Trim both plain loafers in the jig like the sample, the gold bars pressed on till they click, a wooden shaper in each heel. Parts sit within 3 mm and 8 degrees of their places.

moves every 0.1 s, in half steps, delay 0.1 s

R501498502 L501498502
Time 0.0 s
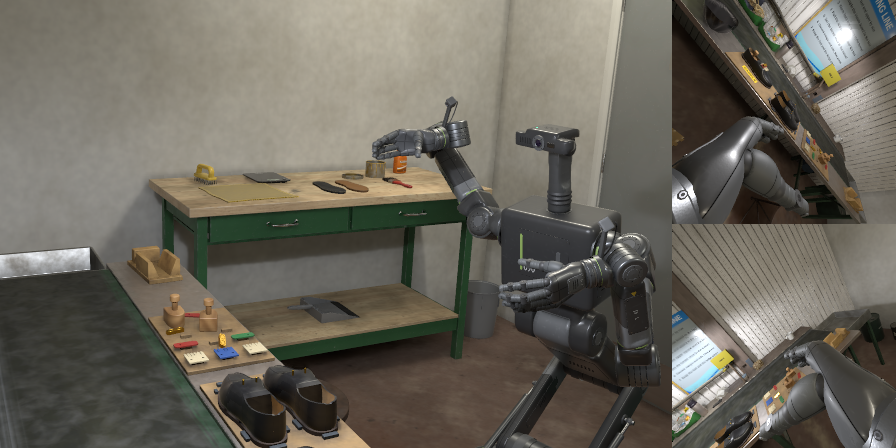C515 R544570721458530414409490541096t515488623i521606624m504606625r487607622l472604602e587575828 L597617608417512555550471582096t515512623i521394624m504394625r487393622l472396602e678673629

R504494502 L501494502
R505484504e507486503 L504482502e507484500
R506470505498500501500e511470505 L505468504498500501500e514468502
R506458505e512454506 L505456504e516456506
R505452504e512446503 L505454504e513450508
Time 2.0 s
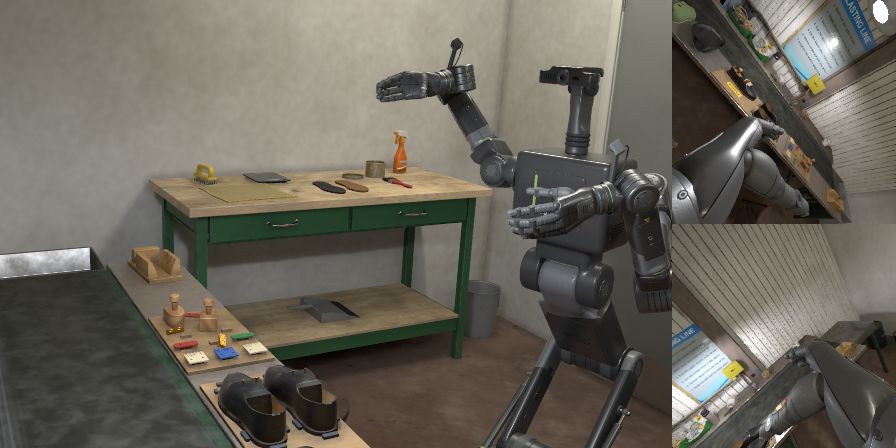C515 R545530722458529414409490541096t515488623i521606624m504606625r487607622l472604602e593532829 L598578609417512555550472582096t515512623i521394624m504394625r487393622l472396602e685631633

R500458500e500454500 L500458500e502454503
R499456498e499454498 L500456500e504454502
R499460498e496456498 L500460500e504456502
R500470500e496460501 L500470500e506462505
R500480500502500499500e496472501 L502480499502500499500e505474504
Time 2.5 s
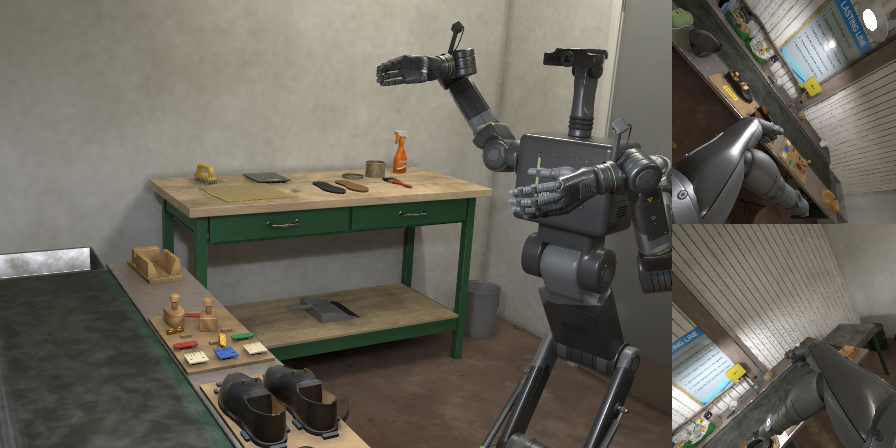C515 R544520722458529414409490541096t515488623i521606624m504606625r487607622l472604602e593520829 L597568609417512555550472582096t515512623i521394624m504394625r487393622l472396602e686619634

Le503488500
hold
L501496502
L501494502
hold
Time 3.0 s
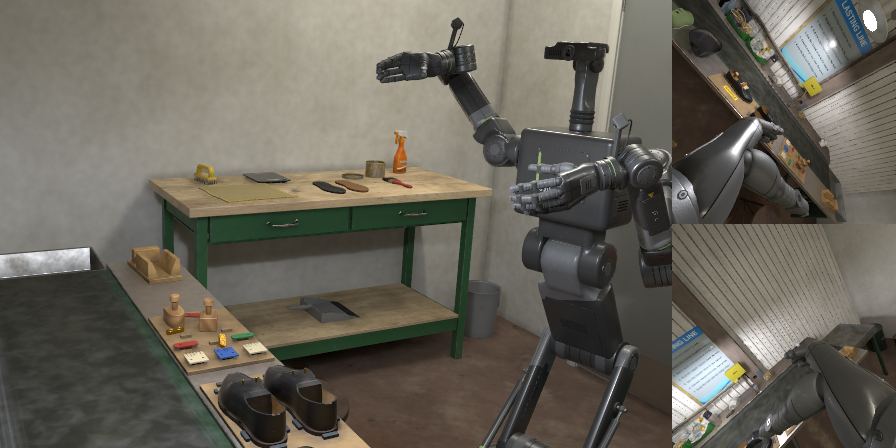C515 R544519721458530414409490541096t515488623i521606624m504606625r487607622l472604602e593517829 L597566608417512555550471581096t515512623i521394624m504394625r487393622l472396602e687616635

hold
B501500500
B506501500
B513502500
B520503500
B527504500
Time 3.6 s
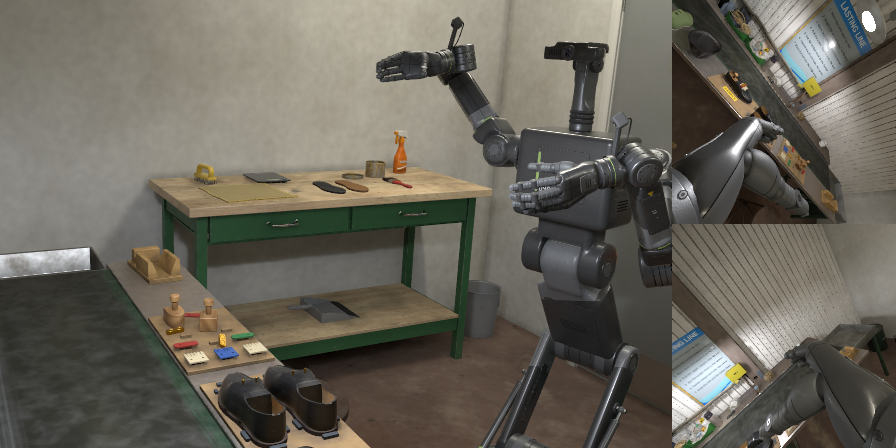C515 R544518721458529414409490541096t515488623i521606624m504606625r487607622l472604602e591517827 L596566608417512555550471582096t515512623i521394624m504394625r487393622l472396602e685616633

B533506500
B538507500
B544507500
B549507500
B553508500
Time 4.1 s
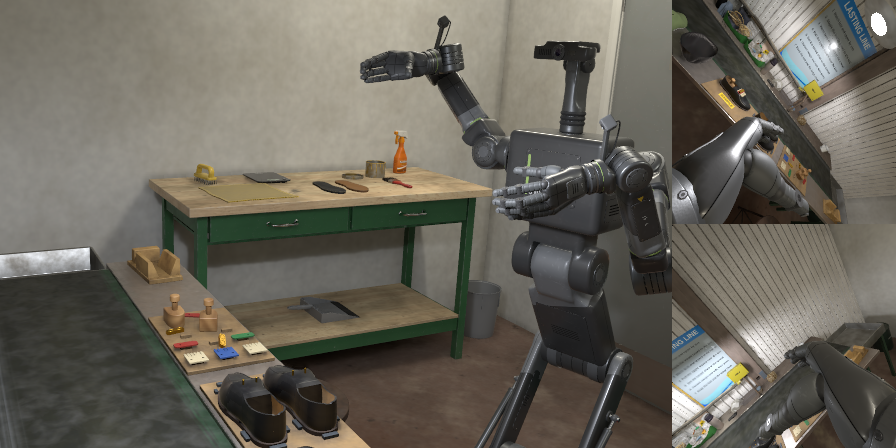C515 R532519706458530414409490541096t515488623i521606624m504606625r487607622l472604602e580517813 L585566592417512555550471582096t515512623i521394624m504394625r487393622l472396602e674616619

B557509500
B561510500
B564510500
B565510500
B566510500
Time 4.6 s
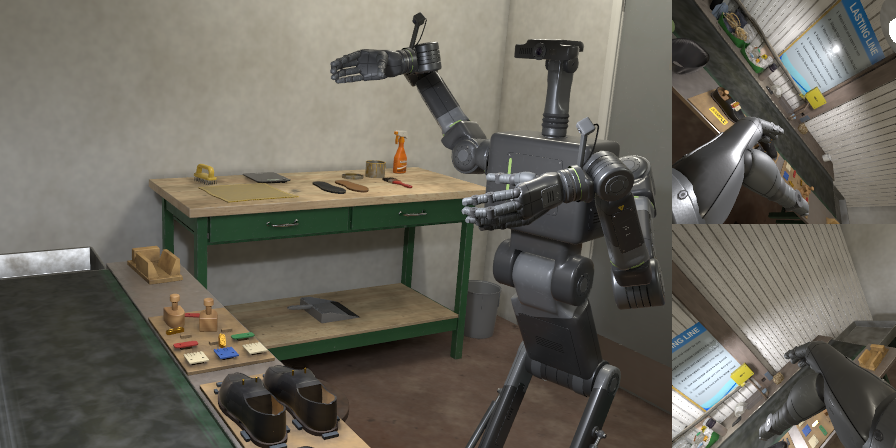C515 R512519681458530414409490541096t515488623i521606624m504606625r487607622l472604602e560517789 L565566568417512555550471582096t515512623i521394624m504394625r487393622l472396602e654616594

B567511500
B567511500
B564511500
B563510500
B562510500
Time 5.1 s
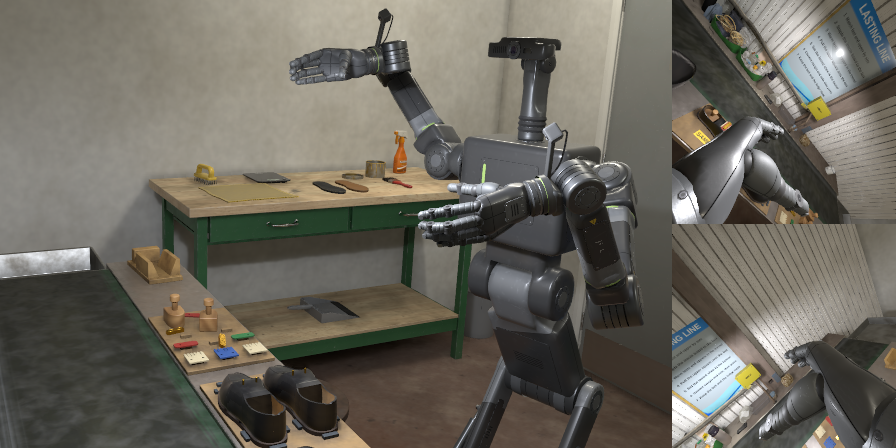C515 R489519653458530414409490541096t515488623i521606624m504606625r487607622l472604602e538517761 L542567540417512555550471581096t515512623i521394624m504394625r487393622l472396602e632616566

B559509500
B554508499
B550508499
B545508500
B539507500
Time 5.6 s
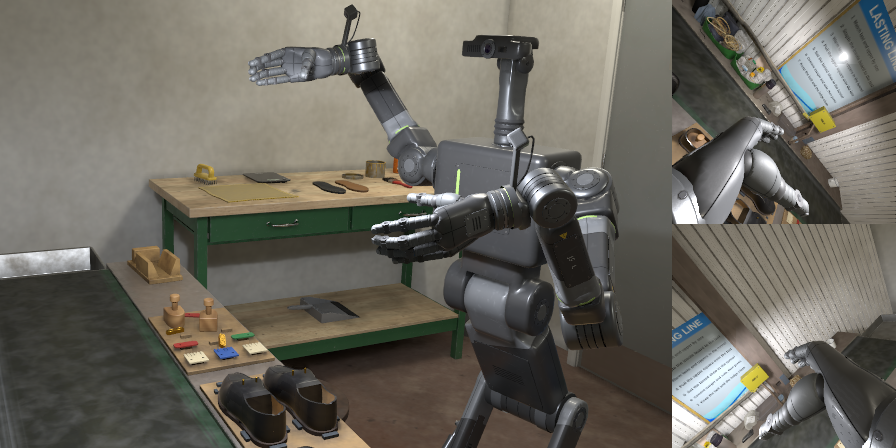C515 R470519629458530414409490541096t515488623i521606624m504606625r487607622l472604602e519517737 L523566516418512555550471581096t515512623i521394624m504394625r487393622l472396602e613616542

B534505500
B529504500
B522503500
B515502500
B509501500
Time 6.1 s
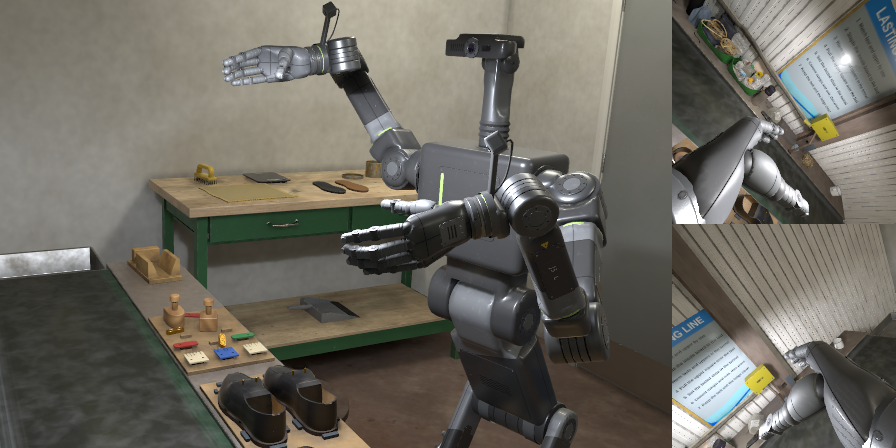C515 R459519615458530414409490541096t515488623i521606624m504606625r487607622l472604602e508517723 L512566502417512555550471581096t515512623i521394624m504394625r487393622l472396602e602616529

hold
hold
hold
hold
hold
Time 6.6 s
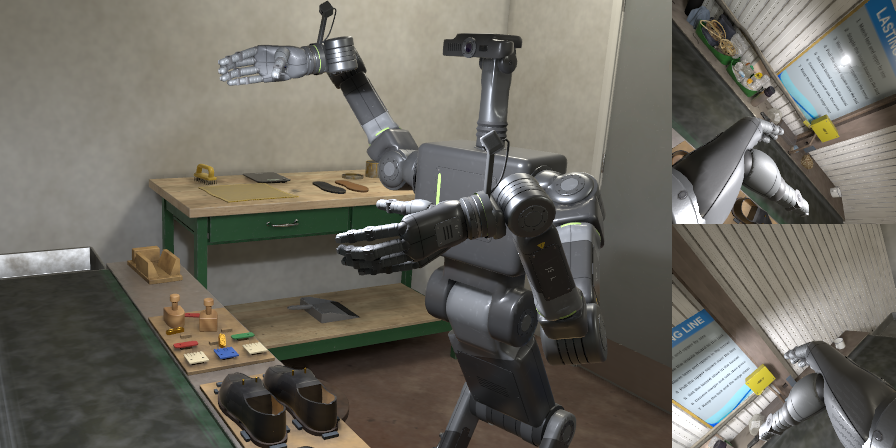C515 R458518614458530414409490541096t515488623i521606624m504606625r487607622l472604602e507517722 L511566501417512555550471581096t515512623i521394624m504394625r487393622l472396602e601616527

hold
hold
hold
hold
hold
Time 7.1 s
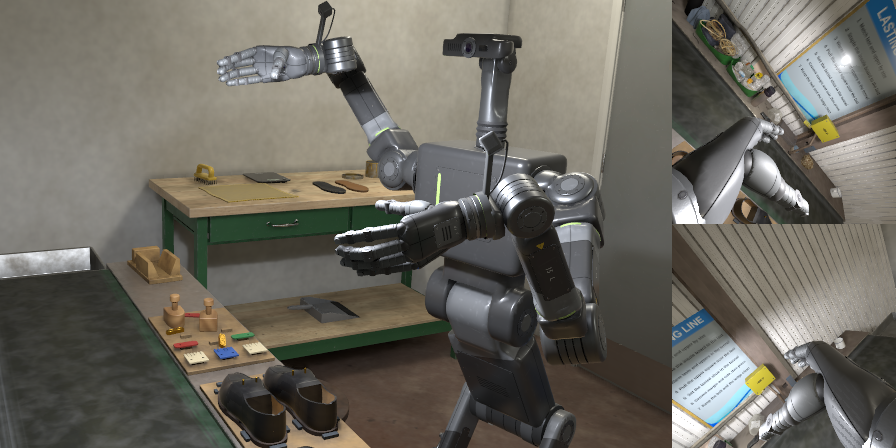C515 R458519614458530414409490541096t515488623i521606624m504606625r487607622l472604602e507517721 L511566501417512555550471581096t515512623i521394624m504394625r487393622l472396602e600616527

R500498503
R496500505503500500500
R491502509507502500500
R487502512510502500500
R483504514513502501500e490510507
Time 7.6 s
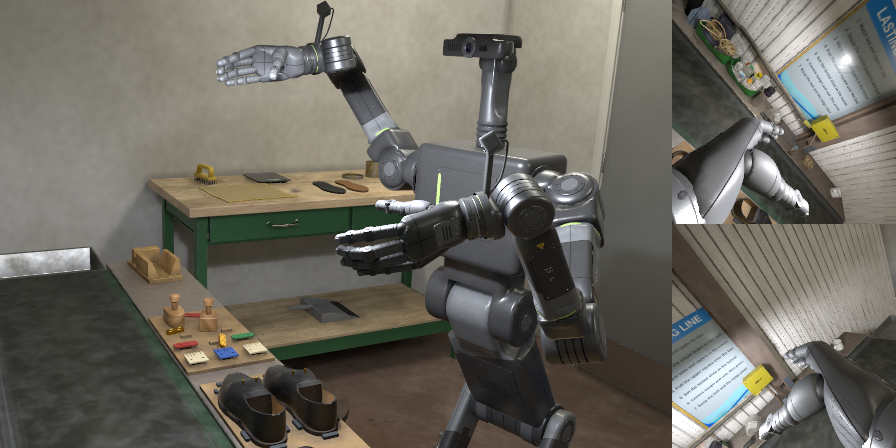C515 R457519615457532416410489541096t515488623i521606624m504606625r487607622l472604602e507517722 L511566501417512555550471581096t515512623i521394624m504394625r487393622l472396602e600616527

R480506520516502501500e487516509
R475508523518502502500e487516509
R473510527520500500500e491516511
R469514529524500500500e489518513
R467518533527500500500e487520512
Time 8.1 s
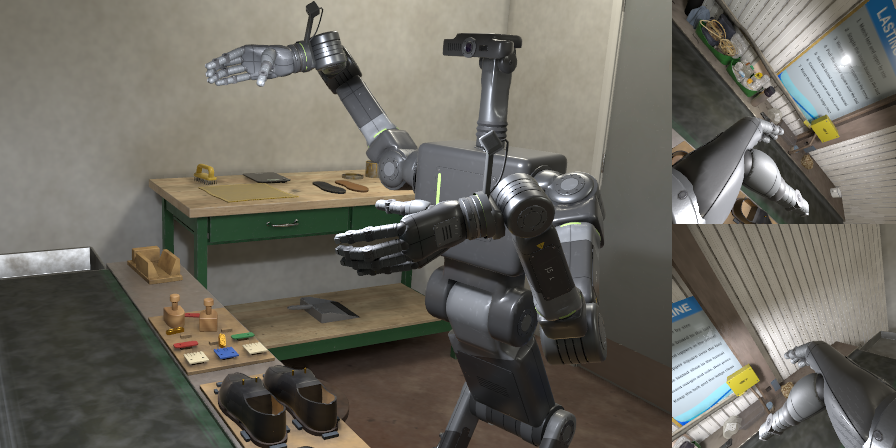C515 R450522621457545422410482539096t515488623i521606624m504606625r487607622l472604602e504520724 L511566501417512555550471581096t515512623i521394624m504394625r487393622l472396602e600615527

R464522536529500499500e485524513
R464524538530498498500e485524513
R463528541535496497500e485528513
R464530546536492496500e485530513
R463538548540490494500e483532514
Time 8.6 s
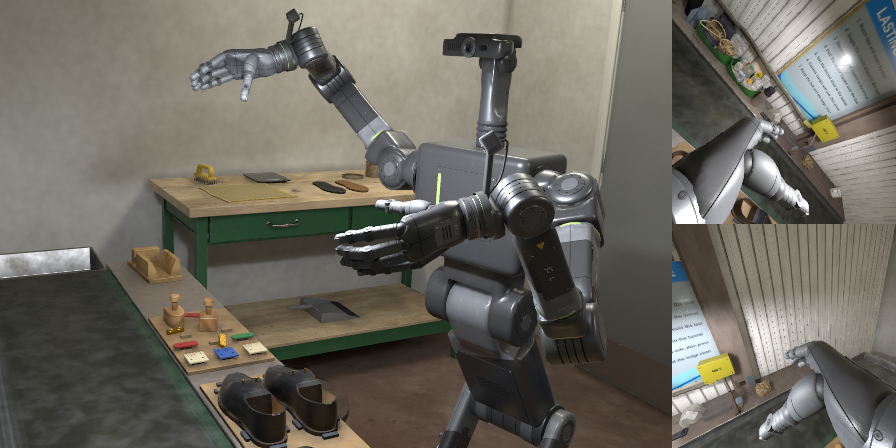C515 R441529631459566437409473531096t515488623i521606624m504606625r487607622l472604602e500526727 L511566501417512555550471581096t515512623i521394624m504394625r487393622l472396602e601616527

R465540550540488494500e483532514
R465546550541486492500e483534514
R466550552540482491500e483538514
R470554554542478490500e482540513
R473556554541474488500
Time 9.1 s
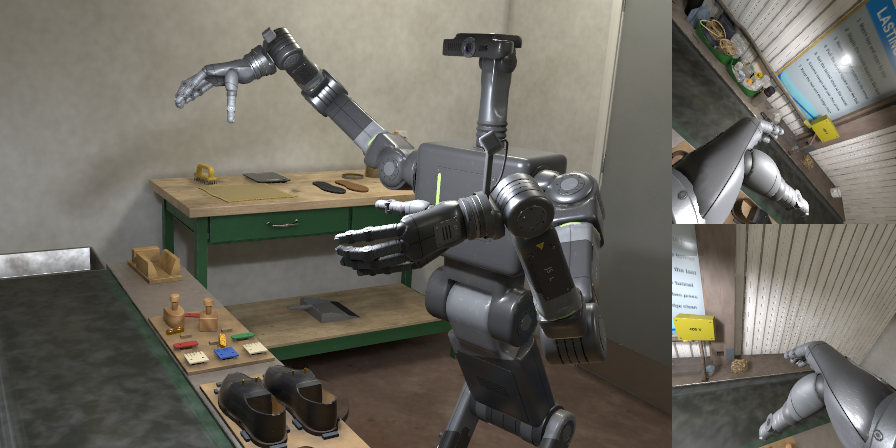C515 R431543645472587459404473508096t515488623i521606624m504606625r487607622l472604602e496536731 L511566501417512555550471581096t515512623i521394624m504394625r487393622l472396602e601616527

R474560553541470488500
R479562552541464488500
R483566552538460488500
R485566551535458487500
R488568548533456488500
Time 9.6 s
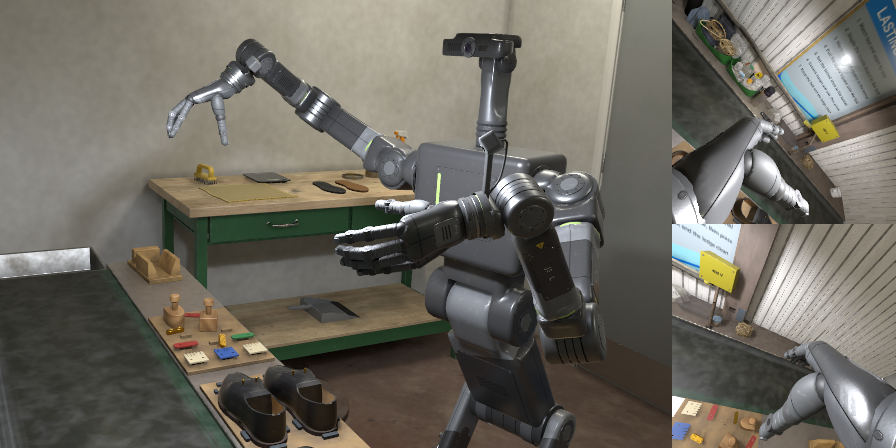C515 R426560660491599486405487472096t515488623i521606624m504606625r487607622l472604602e492547734 L511566501417512555550471581096t515512623i521394624m504394625r487393622l472396602e601616527

R488570545530452491500
R492568543526448491500
R494568539523446491500
R497568537520446490500
R499566533517446493500
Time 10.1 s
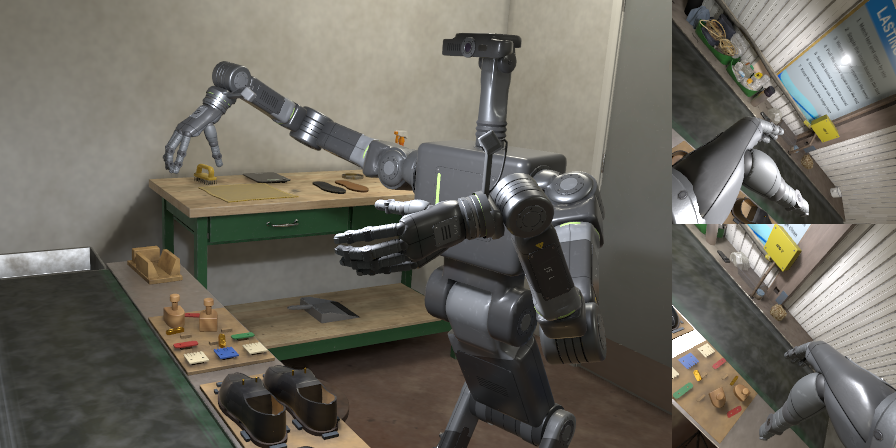C515 R423578672501600508426506433096t515488623i521606624m504606625r487607622l472604602e488559736 L510566501417512555550471581096t515512623i521394624m504394625r487393622l472396602e601616527

R499566530513444493500
R499564526508444497500
R501562522504446499500
R503560518502446499500
R503558515500448500500
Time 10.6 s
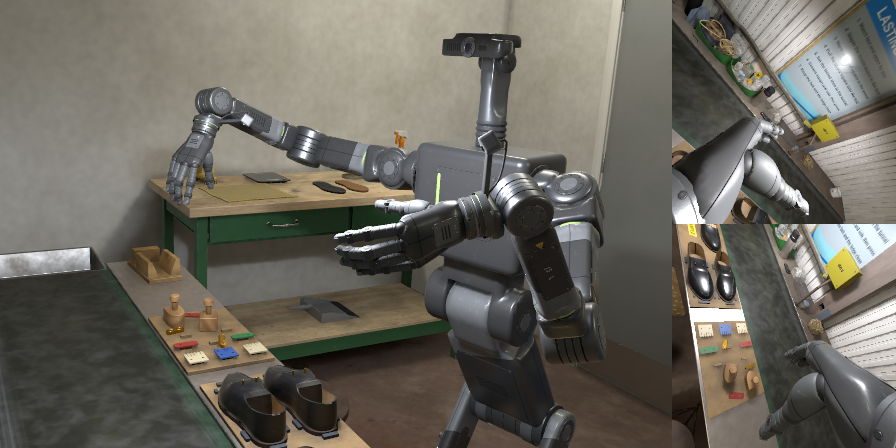C515 R422595679498599516467515407096t515488623i521606624m504606625r487607622l472604602e486572736 L510566501417512555550471581096t515512623i521394624m504394625r487393622l472396602e601616527

R505556511498450501500
R506552508495454504500
R505548506492456503500
R505544504491458504500
R507540503491462504500
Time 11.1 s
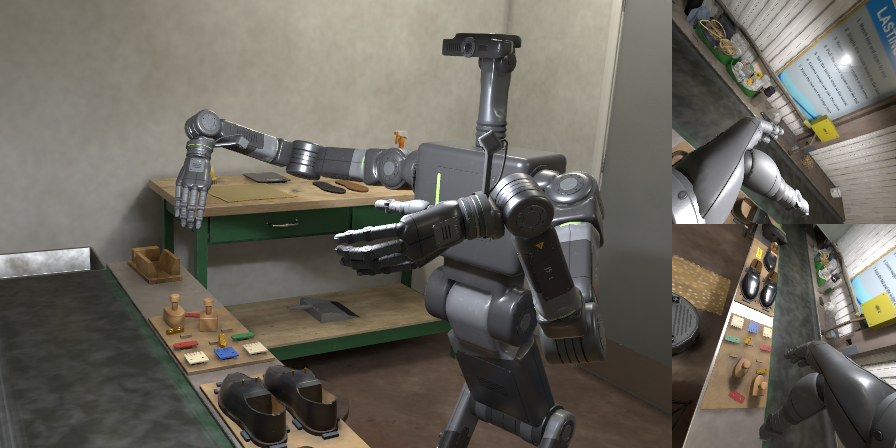C515 R422610681491599510508511401096t515488623i521606624m504606625r487607622l472604602e486581735 L510566501417512555550471581096t515512623i521394624m504394625r487393622l472396602e601616527

R507538500491466504500
R506532498491470504500
R506528498491474504500
R506524498492478503500
R506520498494482505500
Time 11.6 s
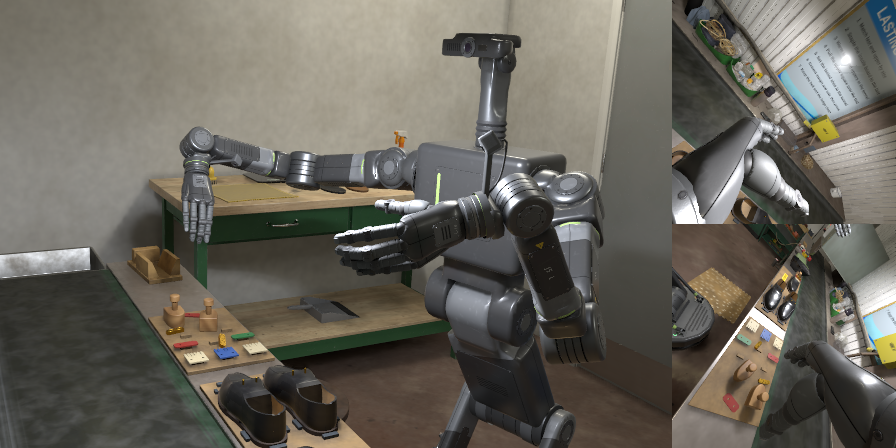C515 R423619681486599498535503406096t515488623i521606624m504606625r487607622l472604602e485588733 L510566501417512555550471581096t515512623i521394624m504394625r487393622l472396602e601616527

R505514496495486504500
R506510498495488504500
R504506499497492502500
hold
hold
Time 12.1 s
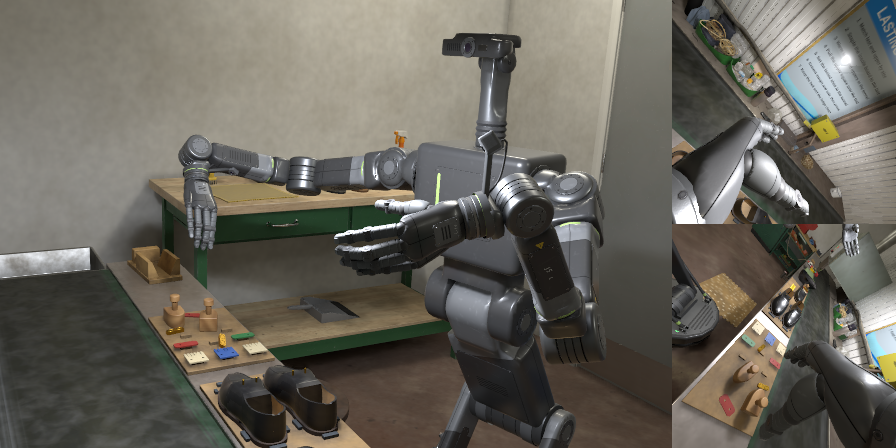C515 R423623680484598492545500411096t515488623i521606624m504606625r487607622l472604602e485591732 L510566501417512555550471581096t515512623i521394624m504394625r487393622l472396602e601616527

hold
hold
hold
R504494499
R506494498
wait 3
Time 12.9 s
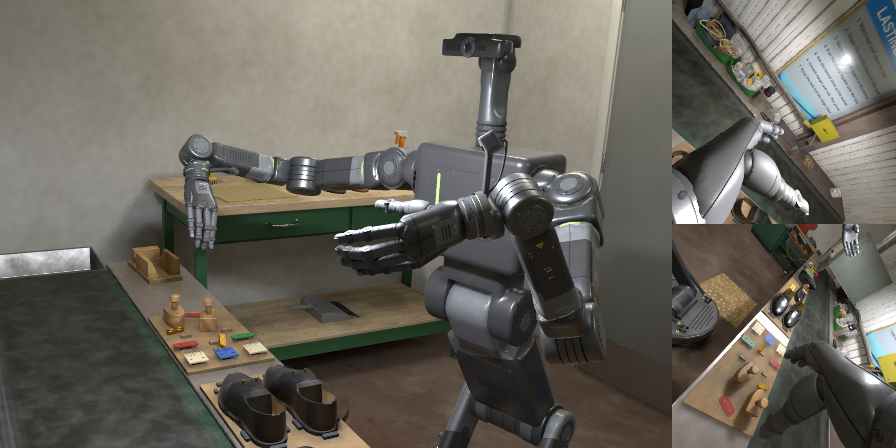C515 R424623680484598493545500411096t515488623i521606624m504606625r487607622l472604602e485591733 L510566501417512555550471581096t515512623i521394624m504394625r487393622l472396602e601616527

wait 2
Rm500499500
Ri498500500m500485500r500492501l500499501
Ri496500500m500453485r500462496l502480507
Ri495500500m501444465r502437471l505448499
Rm502456453r502445450l507437472
Ri498500500m502481463r502471451l505457452
Rr501494471
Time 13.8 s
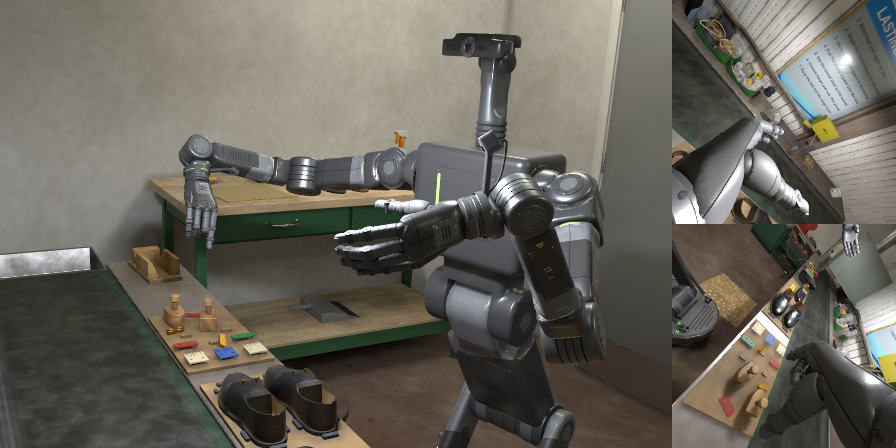C515 R424623680484598493545500411074t515488623i516605624m505549593r489545596l476554602e485591732 L510566501417512555550471581096t515512623i521394624m504394625r487393622l472396602e601616527

hold
Rm500500498r501501497
R500502500498500501500t500505501i499495501r500501498l501500498
R496510498496500505500t500511501i499489501
R493522493492498513500t500512501i500489501e511520505
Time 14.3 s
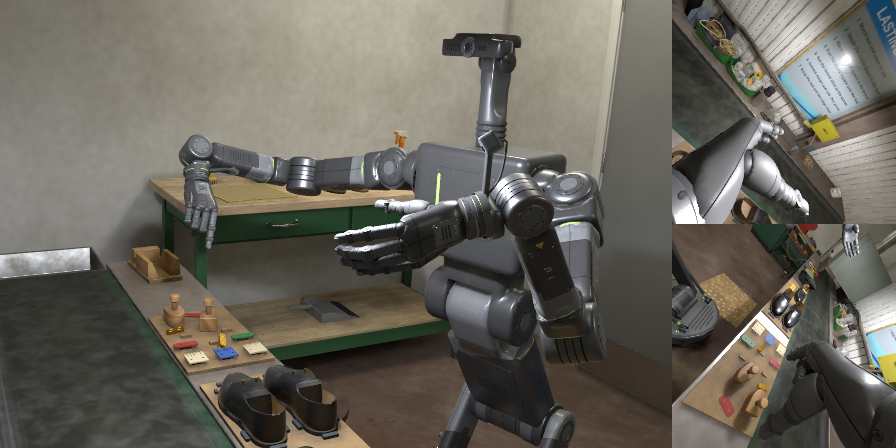C515 R424623680484598492545500411070t515489623i515604624m506544574r490540567l478539561e485591732 L510566501417512555550471581096t515512623i521394624m504394625r487393622l472396602e601616527

R487530489488498524500t500513500i500488500l500500499
R486538491484498529500t500512500i500487500
R485544489481500531500t500513500i500487500
R482546488482500533500t500514500i500487500
R481546487482498533500t500507500i500495500
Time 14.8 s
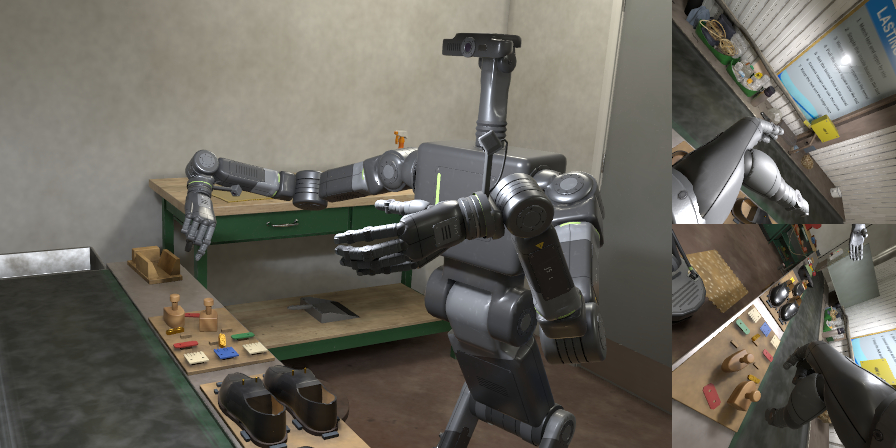C515 R419631677466592481546498411041t515508624i515584625m506544574r490540566l479539560e490603733 L511566501417512555550471581096t515512623i521394624m504394625r487393622l472396602e601615527

R481546487483498532500t501520497i502481497m500500497r500500498l500500498
R482548488482500530500t500501500i500497500m500499500r500500501l501500500
R485546489484500529500m500500501r500500501
R486544491484498526500t499494501l500500501
R489540491490498520500
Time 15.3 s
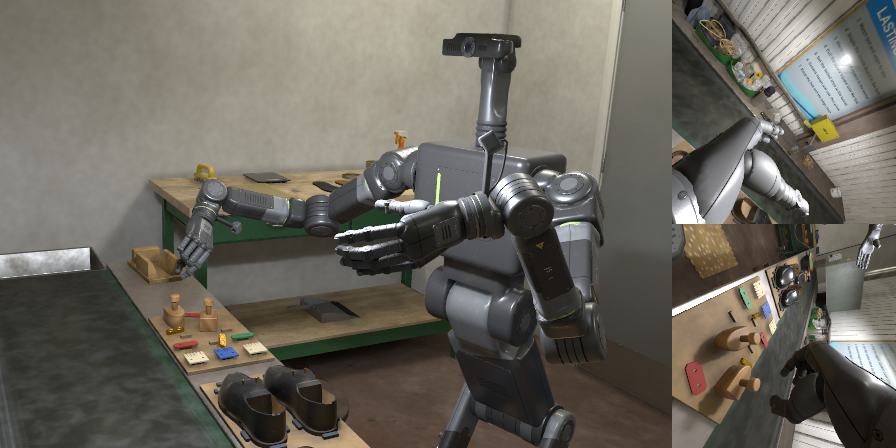C515 R413643674443575467547497412022t515520624i516572625m506543574r490540566l479539559e498619730 L510566501417512555550471581096t515512623i521394624m504394625r487393622l472396602e601615527

R494532495
R500520497
R502508499500500500500
hold
hold
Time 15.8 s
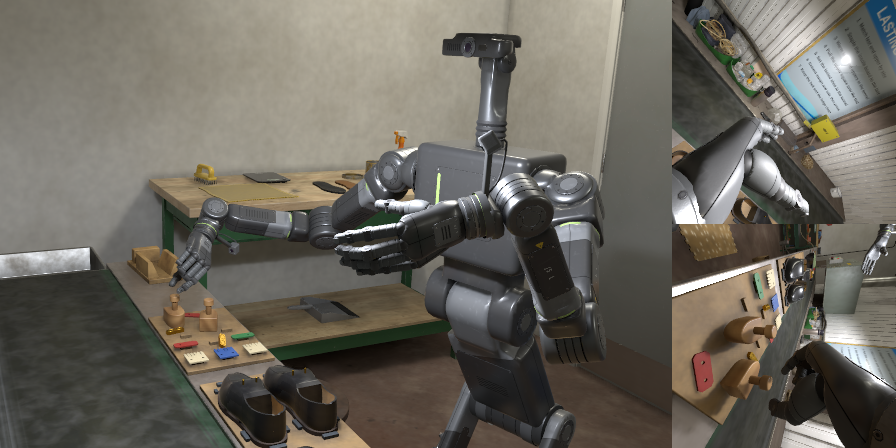C515 R411651673437568463548497412026t515518624i515574625m506544574r490540566l478539560e501625726 L510566501417512555550471581096t515512623i521394624m504394625r487393622l472396602e601615527

hold
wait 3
R502510496500502500500
R501522494500504500500
R502528496
R503524498
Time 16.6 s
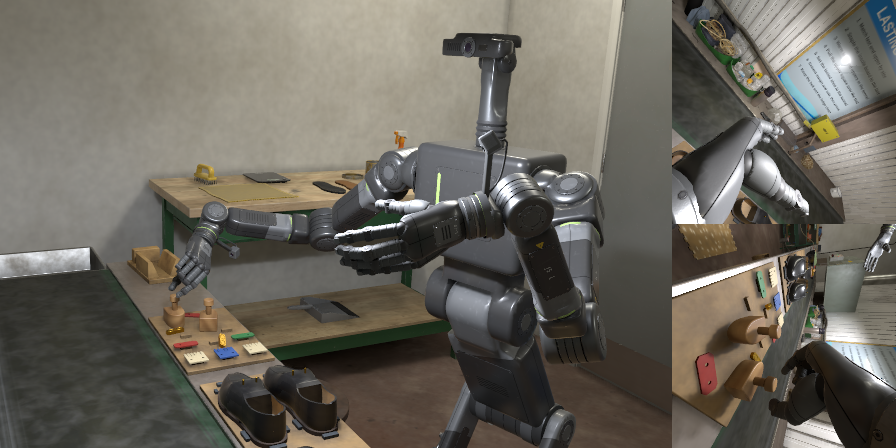C515 R411654672437569464547497412026t515518624i515574625m506544574r490540566l478539560e501626726 L511566501417512555550471581096t515512623i521394624m504394625r487393622l472396602e601615527

R503514498
hold
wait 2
Rt500505500i500496500
R501498502
Rt500505500i500496500
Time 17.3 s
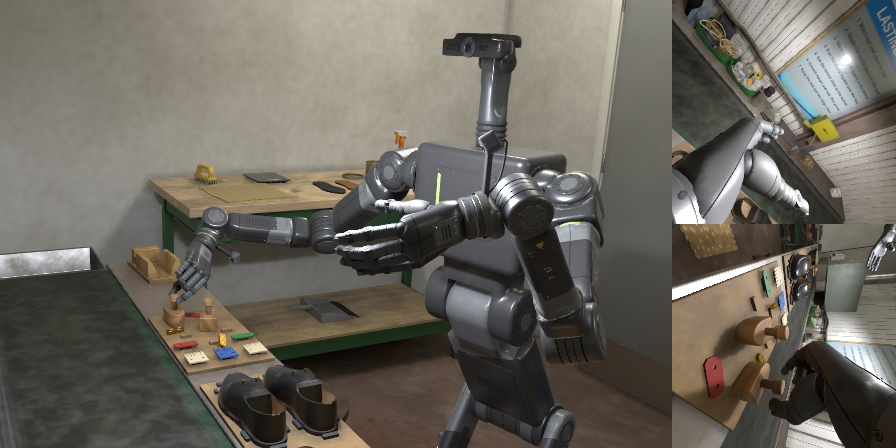C515 R411657672437569464547497412023t515520624i515573625m506544574r490540566l478539560e502627725 L511566501417512555550471581096t515512623i521394624m504394625r487393622l472396602e601615527

Rt500504500i500496500
Rt500504500i500496500
Ri500496500
Rt500504500i500496500
Rt500504500i500496500
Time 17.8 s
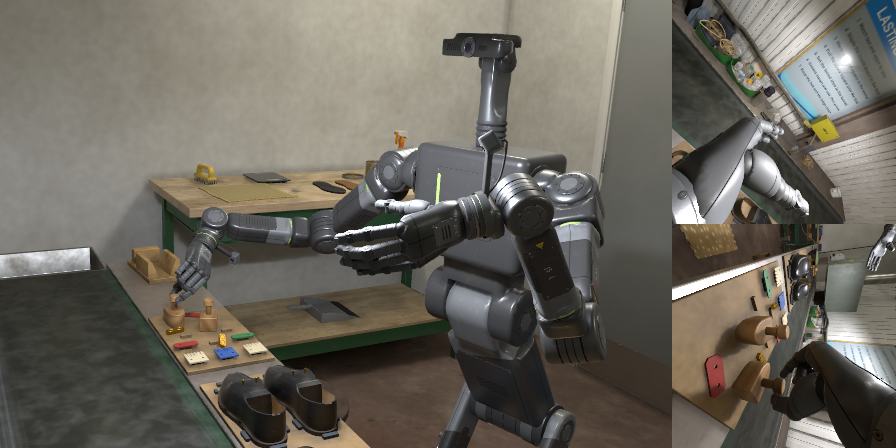C515 R411657672437569464547497412014t515526624i516567625m506544574r490540566l478539560e502627725 L511566501417512555550471581096t515512623i521394624m504394625r487393622l472396602e601615527

Rt500504500i500495500
Rt500504500i500495500
Rt500501500i500498500
Rt500505498i500495498m500500499r500500499l501500499
Rt501510497i501491497m500500497r500500497l501500497
Rt501511497i501490497
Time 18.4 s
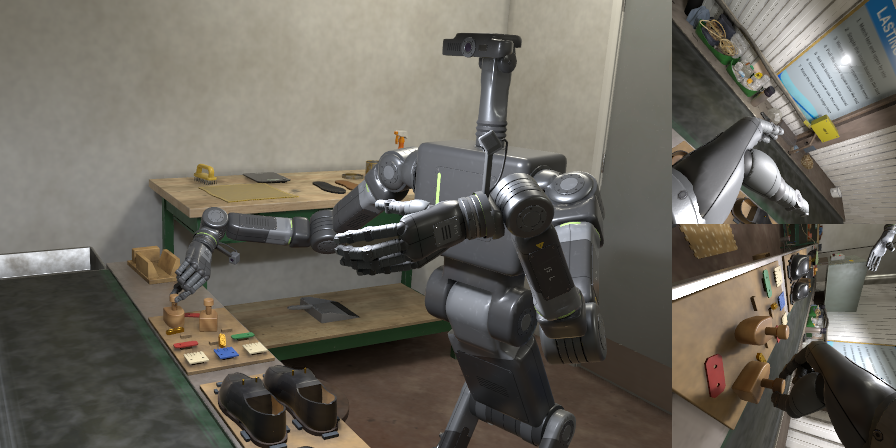C515 R411657672437569464547497412010t515529625i515564626m506544574r490540566l478539560e502627725 L511566501417512555550471581096t515512623i521394624m504394625r487393622l472396602e601615527

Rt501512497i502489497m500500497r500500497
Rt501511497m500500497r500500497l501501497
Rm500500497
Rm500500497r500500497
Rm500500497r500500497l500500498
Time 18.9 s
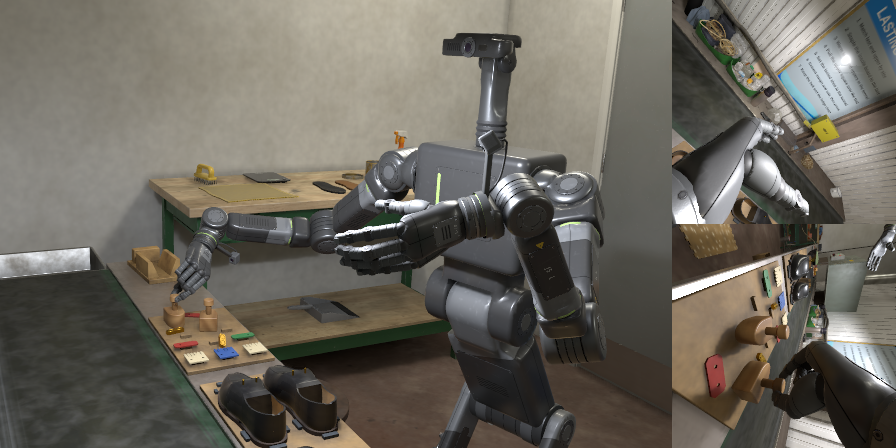C515 R411657672437569464547497412008t515530624i516563625m506544569r490540561l479540555e502627725 L511566501417512555550471581096t515512623i521394624m504394625r487393622l472396602e601615527

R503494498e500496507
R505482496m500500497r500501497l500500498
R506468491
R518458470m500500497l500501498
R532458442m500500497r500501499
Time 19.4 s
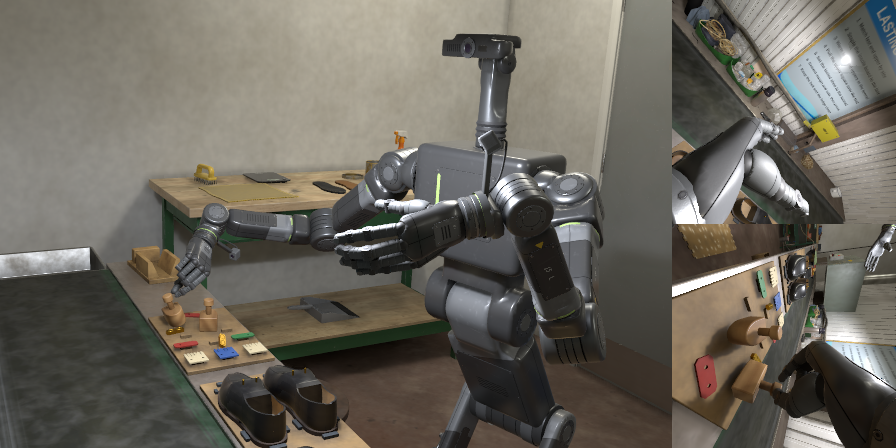C515 R411653671437568464547497412000t516537622i517556623m506544565r490541557l479540552e501626726 L510566501417512555550471581096t515512623i521394624m504394625r487393622l472396602e600616527

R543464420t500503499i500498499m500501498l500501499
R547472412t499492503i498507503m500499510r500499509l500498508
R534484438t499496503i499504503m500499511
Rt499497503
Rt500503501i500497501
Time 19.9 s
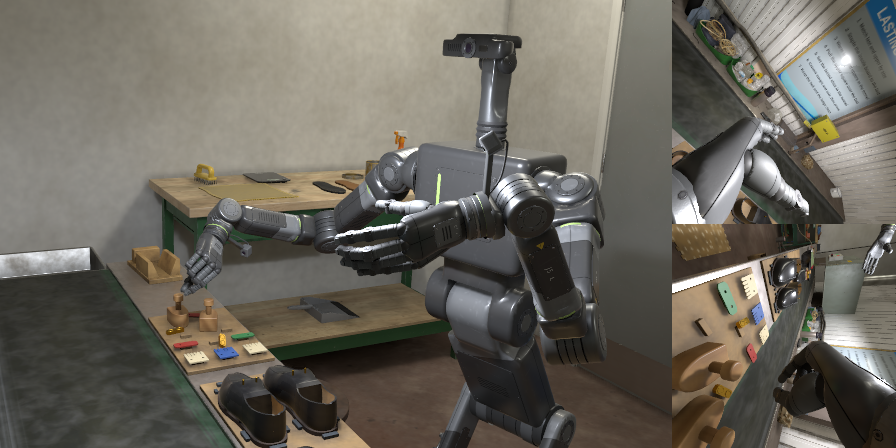C515 R420646654436569465546497411001t515535624i516558625m506543573r490540565l478539558e503627726 L511566501417512555550471581096t515512623i521394624m504394625r487393622l472396602e600616527

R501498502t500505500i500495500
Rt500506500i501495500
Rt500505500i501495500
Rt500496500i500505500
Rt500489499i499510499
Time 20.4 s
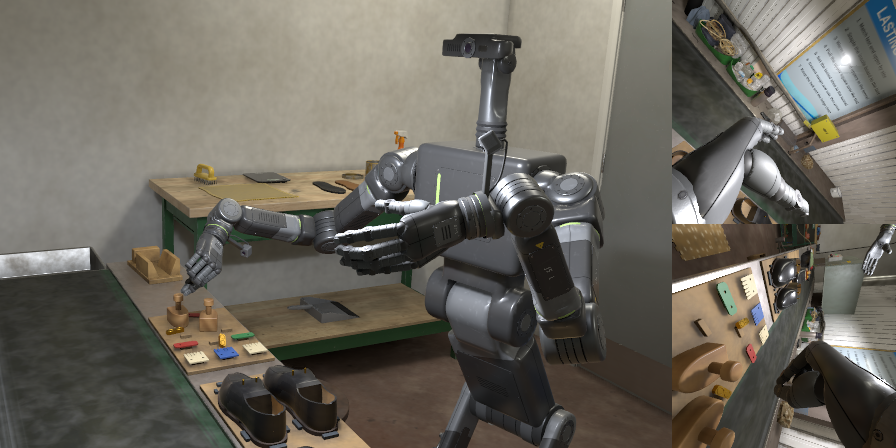C515 R420647654437569464547497412000t515541625i517554626m506543574r490540566l478539559e503627726 L511566501417512555550471581096t515512623i521394624m504394625r487393622l472396602e600616527

Rt500484499i498516499
Rt500485500i499515500
hold
hold
hold
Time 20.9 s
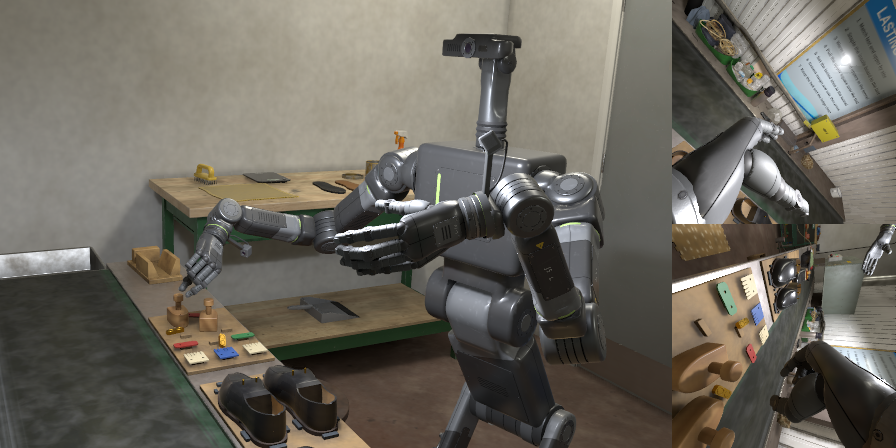C515 R420647654437569464547497412019t515523624i516571626m506543574r490540566l478539559e503627726 L511566501417512555550471581096t515512623i521394624m504394625r487393622l472396602e600616527

hold
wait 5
R497498512t500497500i500504500
R491498529
R483500552500498500500
R477500568
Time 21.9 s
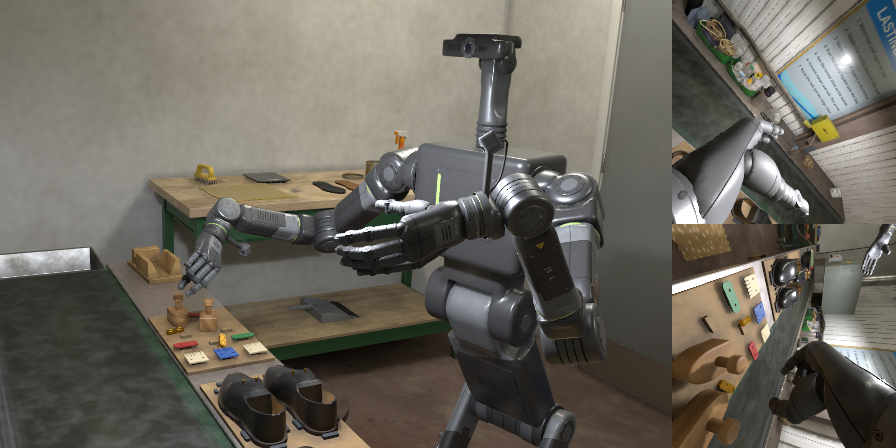C515 R419647658437569464547497412024t515520624i516575626m506543574r490540566l478539559e503627726 L511566501417512555550471581096t515512623i521394624m504394625r487393622l472396602e600616527

R474504573500496500500
R476508566
R484516543
R494520519
R500514503
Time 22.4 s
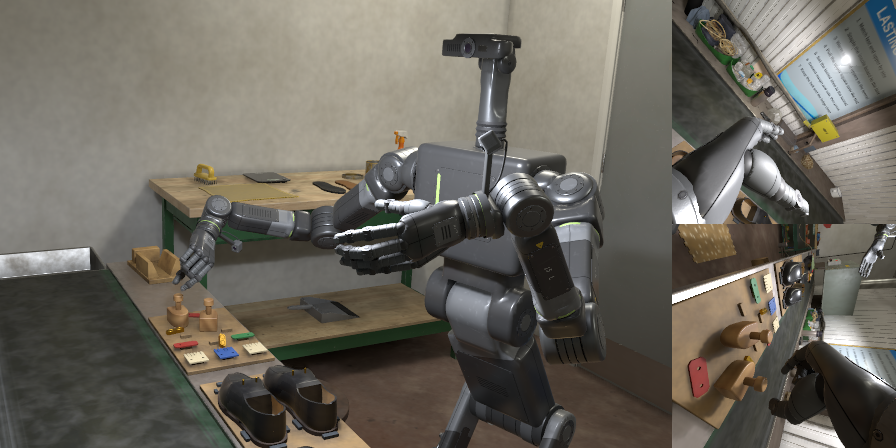C515 R413650673438568462549496413025t515519624i516575626m506543574r490540566l478539559e502625728 L510566501417512555550471581096t515512623i521394624m504394625r487393622l472396602e600616527

hold
hold
hold
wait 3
R503508500
R503520500501498502500
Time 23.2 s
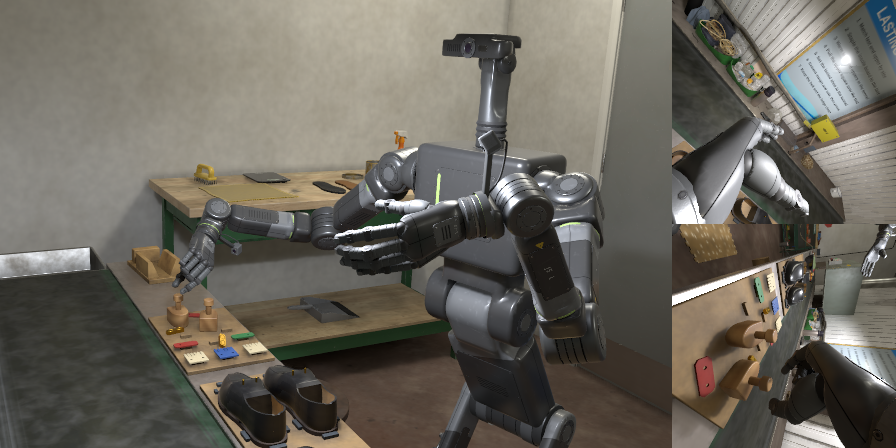C515 R413651673437569463549497413025t515519624i516575626m506543574r490540566l478539559e502625727 L511566501417512555550471581096t515512623i521394624m504394625r487393622l472396602e600616527

R503526498
R502524499
R502514499
hold
hold
